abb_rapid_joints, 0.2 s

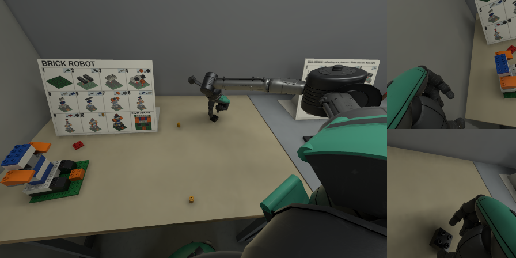R joints 91 67 -103 89 52 -82 107, 516 -481 43, -1 1 -100, 24 -97 -1, 27, tips 15 17 124, 15 76 125, 6 43 74, -10 40 66, -21 39 60. L joints 105 83 -73 125 80 -85 45, 436 307 297, -1 -1 -100, -100 -8 1, 21, tips 15 -21 124, 15 -72 125, 7 -43 74, -10 -40 66, -22 -39 60. Torso joints 280. Base. Head -34 40. Camera 108 -49 488, 57 -43 -70, -56 -82 5
T_ROB_R: MoveAbsJ [90.8,66.7,-102.5,88.9,52.3,-82.2,106.8], vmax, fine, tool0;
T_ROB_R: g_MoveTo 27.4;
T_ROB_R: Set_thumb [15.2,17.5,124.1];
T_ROB_R: Set_index [15.0,76.3,125.2];
T_ROB_R: Set_middle [6.3,43.4,74.1];
T_ROB_R: Set_ring [-9.7,40.2,65.9];
T_ROB_R: Set_little [-21.4,38.9,59.7];
T_ROB_L: MoveAbsJ [104.9,83.4,-73.5,124.6,80.0,-85.3,45.4], vmax, fine, tool0;
T_ROB_L: g_MoveTo 21.1;
T_ROB_L: Set_thumb [14.7,-21.5,124.5];
T_ROB_L: Set_index [14.7,-72.1,125.3];
T_ROB_L: Set_middle [6.7,-43.0,74.3];
T_ROB_L: Set_ring [-10.0,-40.0,65.7];
T_ROB_L: Set_little [-21.6,-39.3,60.0];
Set_torso [279.7];
Set_base [0.0,0.0,0.0];
Set_head [-34.4,39.9];

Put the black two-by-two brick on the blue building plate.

T_ROB_R: MoveAbsJ [90.8,66.8,-102.6,89.1,52.1,-82.2,106.8], vmax, fine, tool0;
T_ROB_R: g_MoveTo 27.8;
T_ROB_R: Set_thumb [15.3,17.4,124.2];
T_ROB_R: Set_index [14.9,76.5,125.0];
T_ROB_R: Set_middle [6.3,43.5,73.7];
T_ROB_R: Set_ring [-9.7,40.4,65.6];
T_ROB_R: Set_little [-21.1,39.0,59.4];
T_ROB_L: MoveAbsJ [104.9,83.3,-73.5,124.6,79.9,-85.3,45.5], vmax, fine, tool0;
T_ROB_L: g_MoveTo 21.5;
T_ROB_L: Set_thumb [14.6,-21.6,124.5];
T_ROB_L: Set_index [14.7,-71.9,125.3];
T_ROB_L: Set_middle [6.6,-43.2,74.6];
T_ROB_L: Set_ring [-10.0,-40.0,65.3];
T_ROB_L: Set_little [-21.4,-39.4,60.0];
Set_base [-0.1,0.0,0.0];
Set_head [-34.3,39.9];
